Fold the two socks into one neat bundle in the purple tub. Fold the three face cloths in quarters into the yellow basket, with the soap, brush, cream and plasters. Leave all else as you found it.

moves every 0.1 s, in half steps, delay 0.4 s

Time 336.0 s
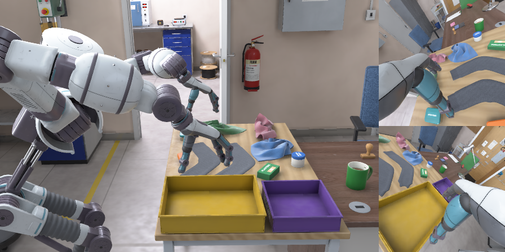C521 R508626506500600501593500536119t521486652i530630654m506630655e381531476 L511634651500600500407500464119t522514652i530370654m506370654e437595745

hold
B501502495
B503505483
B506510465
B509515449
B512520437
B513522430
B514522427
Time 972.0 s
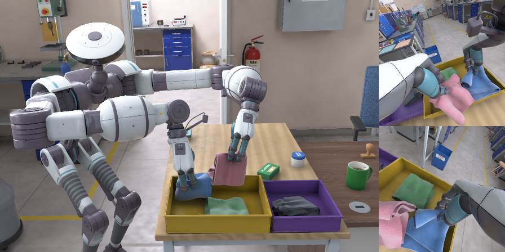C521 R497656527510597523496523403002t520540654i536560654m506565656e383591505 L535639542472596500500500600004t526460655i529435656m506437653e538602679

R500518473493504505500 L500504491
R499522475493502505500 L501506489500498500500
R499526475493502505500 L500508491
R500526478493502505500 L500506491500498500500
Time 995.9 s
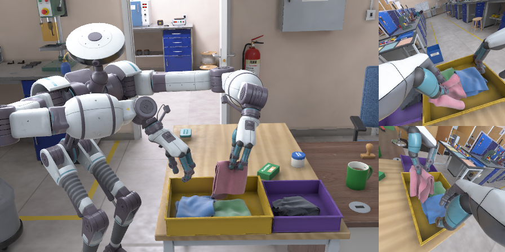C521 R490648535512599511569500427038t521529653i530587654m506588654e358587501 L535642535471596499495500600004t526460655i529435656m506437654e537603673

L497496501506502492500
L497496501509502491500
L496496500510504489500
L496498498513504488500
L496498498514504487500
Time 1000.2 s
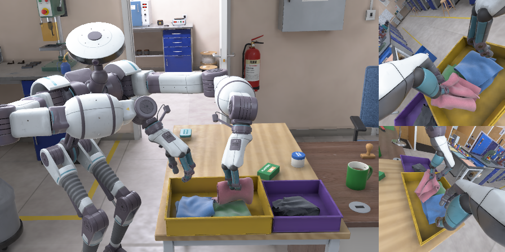C521 R490648535512599511569500427038t521529653i530587654m506588654e358587501 L534652515511599510535487593004t527460655i529435656m506437654e527600645

L499500497
hold
hold
hold
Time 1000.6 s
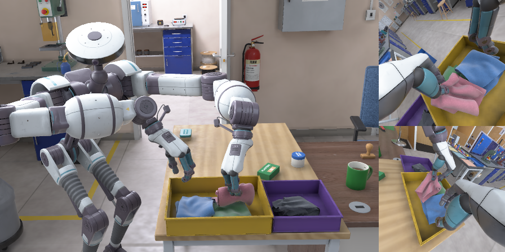C521 R490648535512599511569500427038t521529653i530587654m506588654e358587501 L534654513512599508538488592004t527460655i529435656m506437654e526602642

L499502497
L500504496497502501500
L500508491
L501510489497504501500
L498512486496504500500
L498514486496504500500
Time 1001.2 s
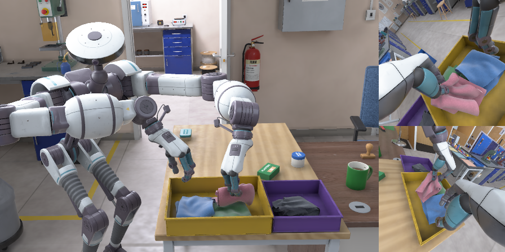C521 R490648535512599511569500427038t521529653i530587654m506588654e358587501 L533655512512599507538488592004t527460655i529435656m506437654e526603642

L498516486496504500500
L500516487496504500500
L499518488496504500500
L501516489495504502500
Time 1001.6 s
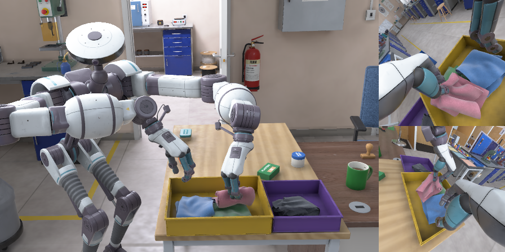C521 R490648535512599511569500427038t521529653i530587654m506588654e358587501 L533657510512599505540491591004t527460655i529435656m506437654e525605640

L501516489495502502500
L502514492495500502500e501506498
L498512495496500500500
L500508496
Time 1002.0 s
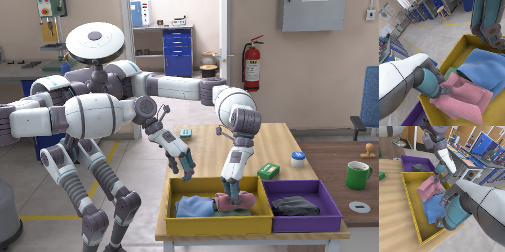C521 R490648535512599511569500427038t521529653i530587654m506588654e358587501 L533661507511599501543494590004t527460655i529435656m506437654e524608639

hold
hold
hold
L501498503t498465487
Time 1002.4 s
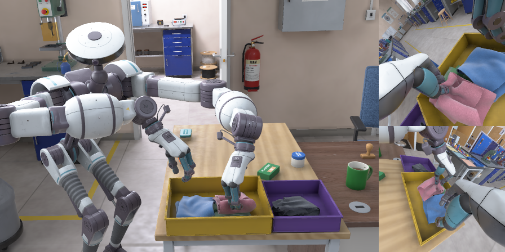C521 R490648535512599511569500427038t521529653i530587654m506588654e358586501 L533663506511599499542496590004t527460655i529435656m506437654e524609639

L502496505t497475491i500514494m500500498
L502494505t495494496i501493500m500487500
L503494504t494509499i500483499m500480501
L503494504t494511499i499482500m500482501
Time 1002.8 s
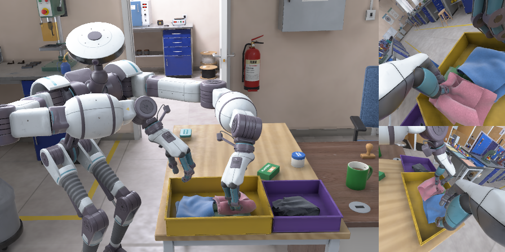C521 R490648535512599511569500427038t521529653i530587654m506588654e358587501 L533663505511599499542497590004t527460655i529435656m506437654e524610639

L504496506t495512499i499483498m500486500
L504496506t498506500i500493499m500495500
L502494505t500501500i500499499m500499500
L500494504i500503500m500502500
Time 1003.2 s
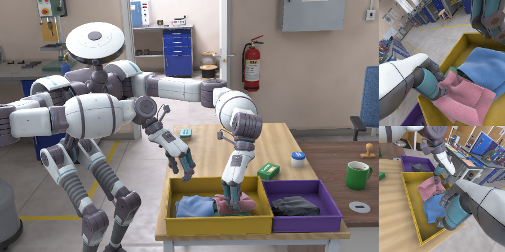C521 R490648535512599511569500427038t521529653i530587654m506588654e358587501 L534662507511599498543497590030t522467653i530417656m506416655e525609640

L502494505
L502494505
L503494504
hold
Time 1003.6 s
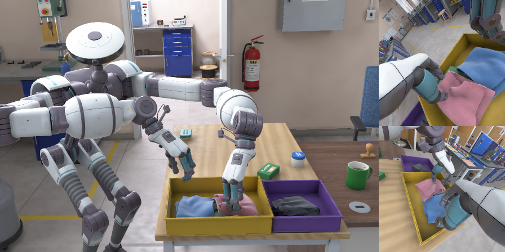C521 R490648535512599511569500427038t521529653i530587654m506588654e358587501 L534661508511599498543497590036t521470653i529414654m506414654e526609641

hold
L502500501
hold
hold
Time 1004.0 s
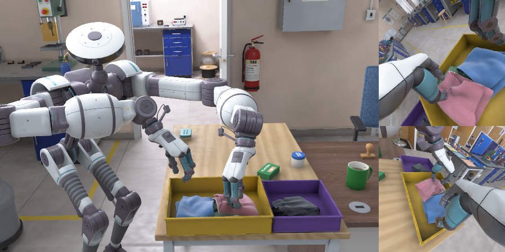C521 R490648535512599511569500427038t521529653i530587654m506588654e358587501 L535660508511599498543497590035t521470653i529415654m506414654e526608642

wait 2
L500492500500498504500
L500484500499496506500
L500476500501496507500
L501470503500494509500
L502466501499492511500
L504466505500488509500
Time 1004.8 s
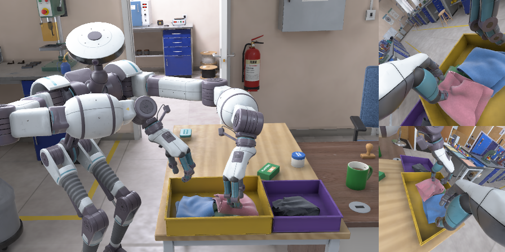C521 R490648535512599511569500427038t521529653i530587654m506588654e358587501 L535659508509600498542497591035t521470653i529415654m506414654e526608642

L506466510502488510500e504478509
L508468515503486508500
L511470522503486508500
L514470525503486508500
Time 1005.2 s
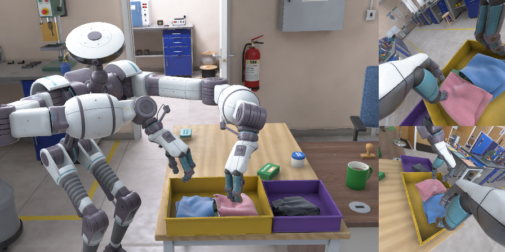C521 R490648535512599511569500427038t521529653i530587654m506588654e358587501 L535652509502600499536500593035t521470653i529415654m506414654e526607642

L517472533502488510500
L519476537502488510500
L519482537503488508500
L518486536502490505500
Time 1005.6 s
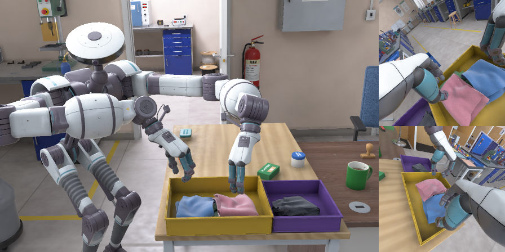C521 R490648535512599512569500427038t521529653i530587654m506588654e358587501 L536646512497600500528500596035t521470653i529415654m506414654e528602647

L514490530502492505500e511490530
L512492524503494504500
L505496512501496503500
hold
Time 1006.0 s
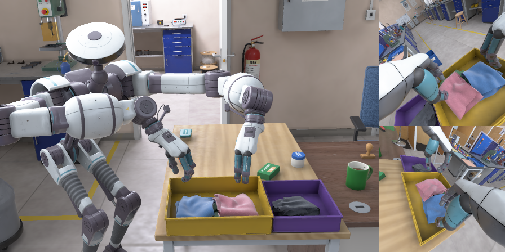C521 R490648535512599512569500427038t521529653i530587654m506588654e358587501 L540641520491600501519501598035t521470653i529415654m506414654e531601654

L500502500
hold
R499500502t500497500i500502500m500502500 L502500501t500502500i500498500m500498500
R498498508t500494500i500506500m500506500 L507498508500502500500t500505500i500494500m500494500
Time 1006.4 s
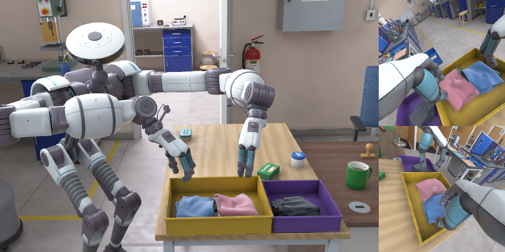C521 R490648535512599511569500427038t521529653i530587654m506588654e357587501 L542640524489599501516500599035t521470653i529415654m506414654e532600657

R496496516500502500500t500491500i500509500m500509500 L515496519501504498500t500509500i500491500m500491500
R496494529500506500500t500489500i500511500m500510500 L522496531501506498500t500511500i500489500m500490500
R496494538500508500500t500488500i500511500m500511500 L528496541499508497500t500512500i500489500m500489500
R493492548499508502500t500488500i500511500m500511500 L535496549498512499500t500512500i500489500m500489500e511504535
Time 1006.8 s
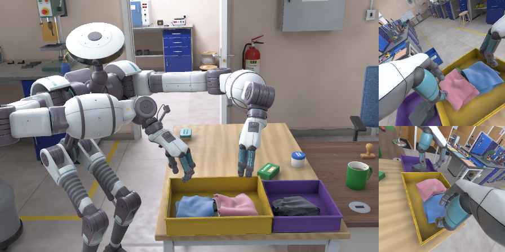C521 R489648536512599512569500427046t521525653i530591654m506592654e358587501 L543640525489599502517500599041t521473653i529411654m506411654e533600658

R493492553499508502500t500488500i500511500m500511500 L540496554500512500500t500511500i500489500m500489500e511502532
R494494555499508502500t500488500i500511500m500511500 L537496555501512498500t500511500i500489500m500489500e510502534
R494496555499508502500t500489500i500511500m500511500 L535498554501512498500t500511500i500489500m500489500e510504530
R493496557499508502500t500489500i500511500m500511500 L535500554501512498500t500512500i500489500m500489500e509504531
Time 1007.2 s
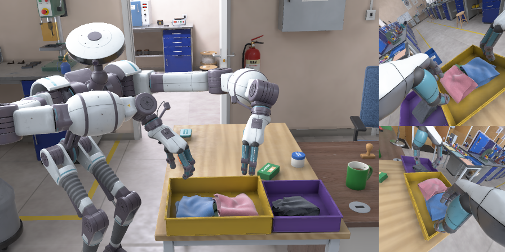C521 R488646544513599511564500424073t521511653i530605654m506605654e361585502 L549639533491600501524501597069t521487653i530397655m506397654e535601663

R495498558499508502500t500489500i500510500m500511500 L534500553501512498500t500512500i500489500m500489500e508506529
R499498560498510504500 L532500552501512498500t501511500i500491500m500489500e506506532
R500500563498512504500i500503500 L530500551501512498500i500495501e506504528
R499502564500512504500 L530504551501512498500i500496500e506504528
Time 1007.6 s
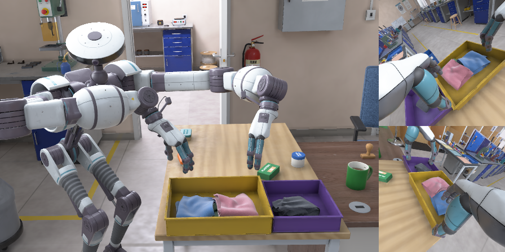C521 R487645555513599509560500420102t521497653i530619654m506619654e368582504 L556639544493600502531500595097t521501653i530383655m506383655e537602670

R499502564500512504500 L531506554499510497500t500501500e508506533
R500504567498514504500 L529508553499510497500e506508537
R500504570498514504500 L528508555499510497500e506508537
R500506570498514504500 L526512554500510500500e505510530
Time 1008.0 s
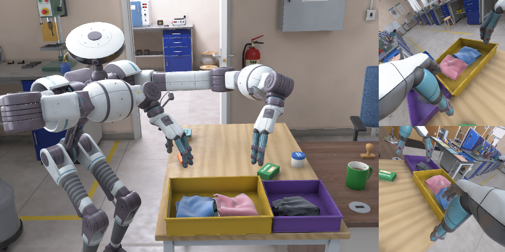C521 R486646568512599508553500415113t521491653i530624654m506625654e380578507 L563639555495600502539500592115t522510653i530374655m506374655e538603677

R500508570500514504500 L526516551500510500500e504510531
R500510570498516504500 L523516548501510498500
R501512568497516505500 L523520548499510497500
R502510566497514505500e579488552 L520518544499510497500
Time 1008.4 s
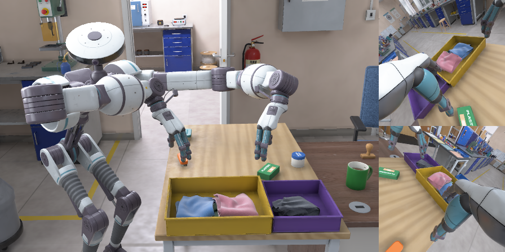C521 R486646581511599505544500410113t521491653i530624654m506625654e395574513 L569641566496600502546500589116t521510653i530374655m506374655e539605685

R502512566500514504500e573492551 L518522540501510498500
R503514564500514504500e567480554 L515522532501508498500
R502518562500512504500e561462565 L512528529501508498500
R506524559497510505500e562468568 L511534526498508499500
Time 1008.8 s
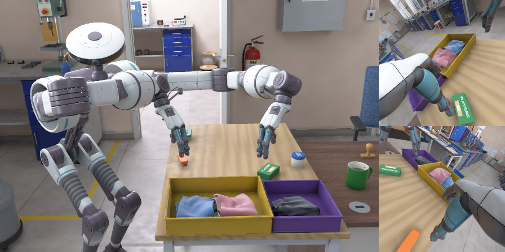C521 R486649595508600503534500406113t521491653i530624654m506625654e412572523 L573645575498600501552500585116t521510653i530374655m506374655e540608691

R508530556499510506500e560494558 L509540522498506499500
R509534549499508506500 L507542517498506499500
R510534539500506504500 L505542512501506498500
R507530530500506504500 L503536508
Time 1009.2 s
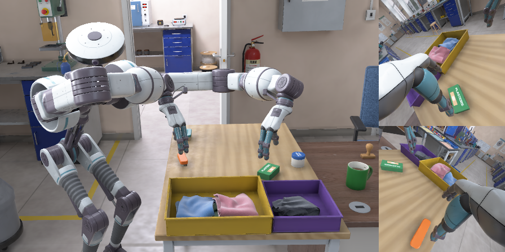C521 R487652606506600502526500404113t521491653i530624654m506625654e425566535 L575650580499600501557500582116t521510653i530374655m506374655e540610695

R504522522 L501526507501502498500
R502510514 L500514504
hold
R500500500500500500500
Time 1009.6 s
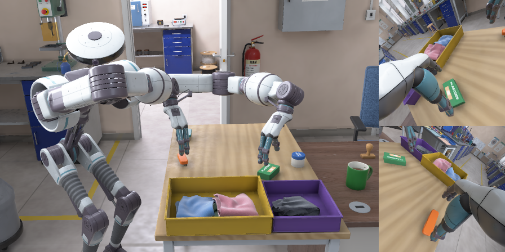C521 R488659615502600501520500402113t521491653i530624654m506625654e435570543 L577659583500600501559500580116t521510653i530374655m506374655e540614697

hold
hold
hold
R500504500 L500504500
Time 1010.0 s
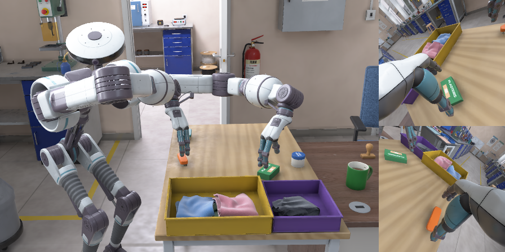C521 R488660617502600501520500402113t521491653i530624654m506625654e437571545 L577660584500600501560499580116t521510653i530374655m506374655e540615697

R499510502 L500510500
R499518502 L499518502
R501522503499500502500 L499524502499500502500
R501526503 L499528502e500508504
R500528504 L500532500
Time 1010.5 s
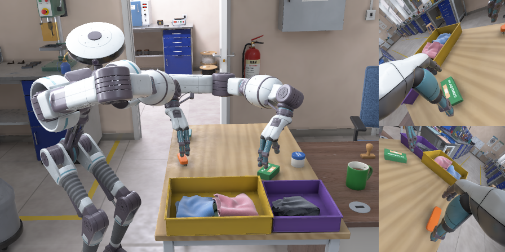C521 R488661617502600501520500402113t521491653i530624654m506625654e437572545 L577661584500600501560499580116t521510653i530374655m506374655e540616697

R498530504 L499532502
R496530503499500502500e510508507 L497532501
R498528504e510508507 L497528501
R499522502 L498524499
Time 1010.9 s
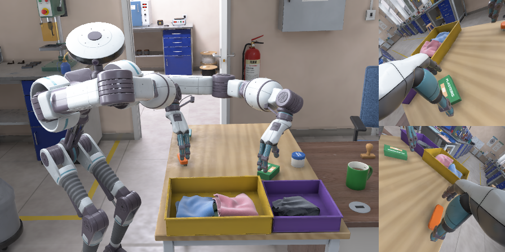C521 R488667617501600500520500402113t521491653i530624654m506625654e439575546 L576667584500600500560500580116t521510653i530374655m506374655e540618698

R499518502 L500520500
R499514502 L500516500
hold
L499502502
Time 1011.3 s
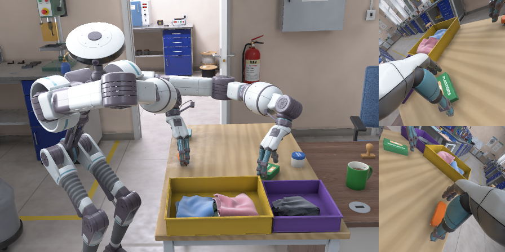C521 R488672618500600500520500402113t521491653i530624654m506625654e441577547 L576672584500600500560500580116t521510653i530374655m506374655e540620698

hold
hold
Rt500503500i500497500m500498500 Lt500498500i500501500m500501500
Rt500506500i500494500m500494500 Lt500495500i500504500m500505500
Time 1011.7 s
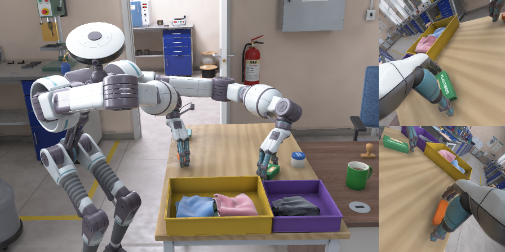C521 R488674618500600500520500402113t521491653i530624654m506625654e442578547 L576675585500600500560500580116t521510653i530374655m506374655e540621698

Rt500509500i500491500m500491500 Lt500491500i500507500m500508500
Rt500510500i500490500m500490500 Lt500489501i500509500m500511500
Rt500511500i500495500m500489500 Li500510500m500511500
Rt500505500i500494500m500495500 Lt500496499i500509500m500505500
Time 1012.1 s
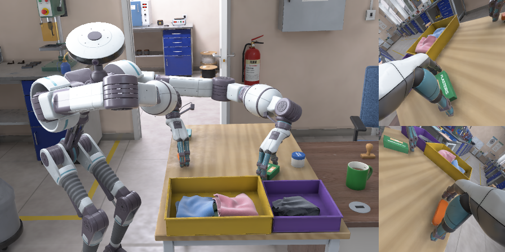C521 R488674618500600500520500402107t521494653i530621655m506623654e442578547 L576675585500600500560500580113t521509653i530376655m506376655e540621699

Rt500501500i500495500m500495500 Lt499508499i500499500m500499500
Rt500504500i500497500m500499500 Lt500501501i500499500m500499500
Rt500511501i500496501m500498500 Lt500494502i500506500m500507499
Rt500516501i500494501m500497500 Lt501486501i500511500
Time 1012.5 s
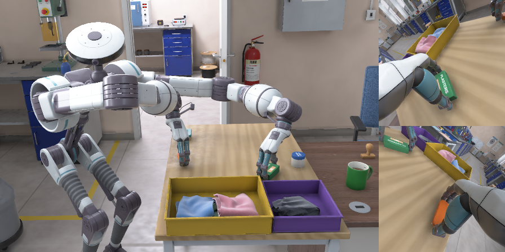C521 R488674618500600500520500402087t521504653i530612654m506612654e442578547 L576675585500600500560500580093t522500654i530387655m506387655e540621699

Ri500492501 Lm500507500
Ri500491500m500494500 Lt500489500i500506500
Li500507500
R500500500 Lt499489501m500505500
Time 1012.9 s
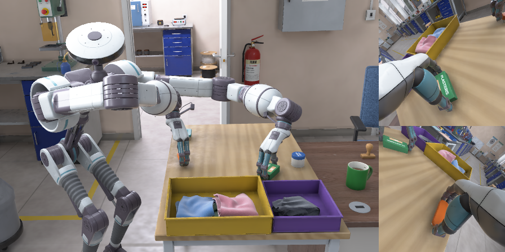C521 R488674618500600500520500402085t521506654i530611655m506612654e442578547 L576675585500600500560500580091t522500655i530389655m506389654e540621699

R501492498 L500492500
R499480497500498500500 L500482500
R499464493501496498500 L500470500500498500500
R499454488501494498500 L498462499500496500500
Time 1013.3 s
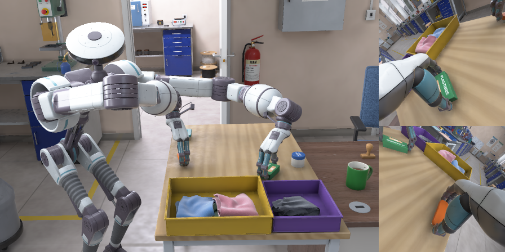C521 R488674618500600500520500402085t521505654i530611655m506611655e442578547 L576675585500600500560500580090t522500654i530390655m506389655e540621699

R502450479501490498500 L499456497500496500500
R503450472501482498500e458466472 L498458495500494500500
R506452462501476498500e446464461 L497462492500494500500
R508456453501472498500 L496464491500494500500
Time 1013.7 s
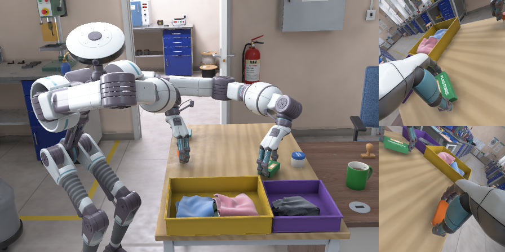C521 R488667617501600500523500403085t521505654i530611655m506611655e439575545 L576669584500600500559500581090t521500654i530390655m506390655e540620699

R509460442501470498500 L493466487500492500500e501482498
R510464436501468498500 L490470484500492500500e500478500
R513468430501468498500 L488472483500492500500
R512472428501468498500 L490478484500492500500
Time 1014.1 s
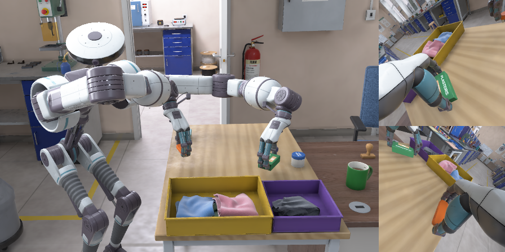C521 R489658610502600501538500407085t521505654i530611655m506611655e428568537 L575661583500600500555500583090t521500654i530390655m506390655e540617699

R513478430501468498500 L491478482498492499500
R514486433501468498500e418508449 L488478483498492499500
R515492436501468498500 L488480483500492500500
R513494439501468498500 L488482483500492500500
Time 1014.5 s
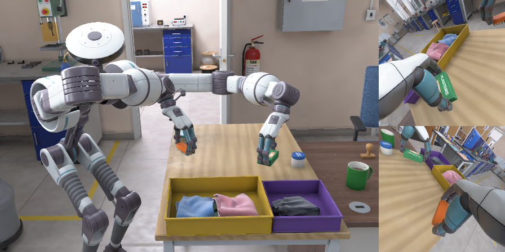C521 R492651596502600502558500418085t521505654i530611655m506611655e412567525 L573656580500600500550500586090t521500654i530390655m506390655e540613699

R513496439501468498500 L488484483500492500500
R515498440501468498500 L488484483500492500500
R517496441501468498500e438520471 L487486482500492500500
R516498443501468498500e443518475 L488486480500492500500
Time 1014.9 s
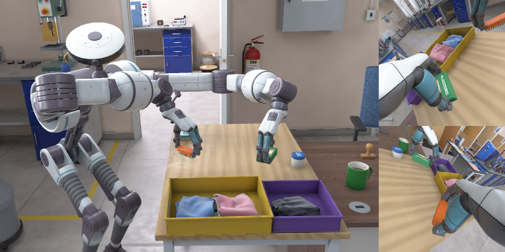C521 R494649583502600503575500434085t521505654i530611655m506611655e396570515 L571652576500600500545500589090t521500654i530390655m506390655e540611698

R515498445501470498500 L488486480500492500500
R513500444500470500500 L487488478498490499500
R514500442500468500500 L485490477498490499500
R514500442501468498500 L483490476500492500500
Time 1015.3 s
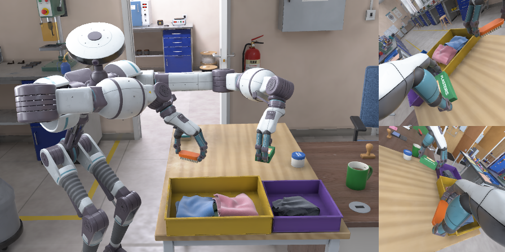C521 R498648571501600503588500453085t521505654i530611655m506611655e384574509 L569649573500600500540500592090t521500654i530390655m506390655e540609697

R511502443501470498500e462520487 L483490471500492500500e499486484
R509506442501470498500e470522489 L481490468500490500500
R508514445500472500500e474524489 L482490469500488500500
R505526451502476501500e479528489 L483492467497488501500t501488501
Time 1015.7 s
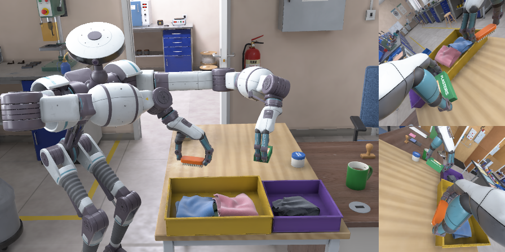C521 R500648559500600503597500474085t521505654i530611655m506611655e375579505 L566646568500600500534500594090t521500654i530390655m506390655e540608695

R504528462500482500500 L486498470500490500500
R502524470501488498500 L488498476500494500500
R502514483501492498500 L491496487500496500500
R499506493 L496498495
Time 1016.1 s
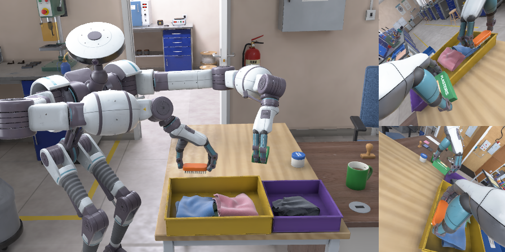C521 R502651549500600503600500494085t521505654i530611655m506611655e370584503 L562644561500600500526500596090t521500654i530390655m506390655e540606691

hold
hold
R500504500 L502500501
R500510500
